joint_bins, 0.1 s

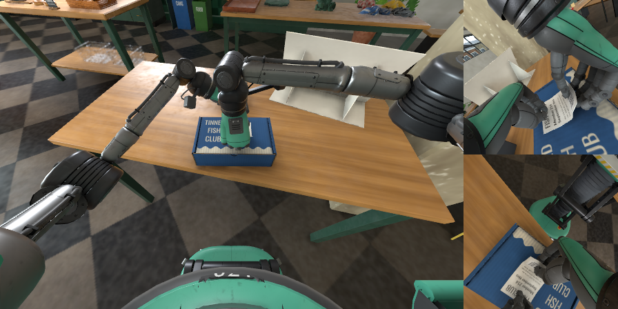R joints 97 23 -93 98 90 -93 -106, 471 -32 898, 57 -6 -82, -82 -7 -56, 0, tips 15 40 124, 21 51 125, 3 50 125, -13 47 122, -28 49 109. L joints 59 18 -42 78 85 -74 -52, 547 -26 897, 1 -27 -96, -3 96 -27, 0, tips 14 -42 124, 21 -51 126, 4 -49 125, -13 -51 122, -28 -53 109. Torso joints 224. Base. Head 0 46. Camera 143 0 1264, 58 0 -81, 0 -100 0

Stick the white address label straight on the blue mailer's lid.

128 128 128 128 128 128 128 0 128 128 128 128 128 128 128 128 128 128 128 128 128 128 128 127 128 128 127 128 129 127 1 128 128 128 128 128 128 128 128 128 128 128 128 128 128 128 128 128 128 128 128 128
